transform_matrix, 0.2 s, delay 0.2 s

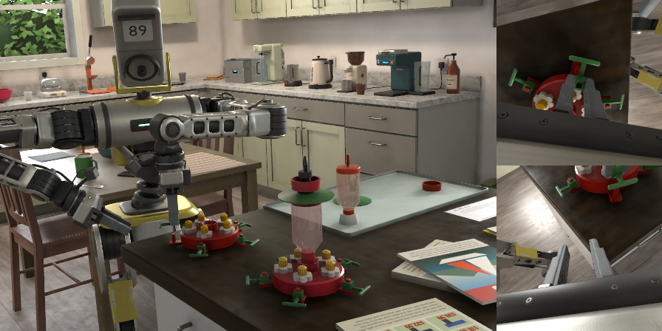R 323 -131 32, 17 80 -57, 98 -20 0, 31. L 422 -35 66, 0 1 -100, -98 18 1, 15. Base. Camera 1742 -346 486, -91 34 -22, 36 93 -5
right matrix: 0.114 0.979 0.169 0.323 0.558 -0.203 0.805 -0.131 0.822 0.003 -0.569 0.032; gripper: 0.031
left matrix: -0.178 -0.984 -0.004 0.422 -0.984 0.178 0.006 -0.035 -0.005 0.005 -1.000 0.066; gripper: 0.015
base: 0.000 0.000 0.000

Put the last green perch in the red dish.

right matrix: 0.113 0.979 0.169 0.323 0.558 -0.203 0.805 -0.131 0.822 0.003 -0.569 0.032
left matrix: -0.229 -0.973 0.001 0.424 -0.973 0.229 -0.001 -0.039 0.001 -0.001 -1.000 0.051; gripper: 0.007
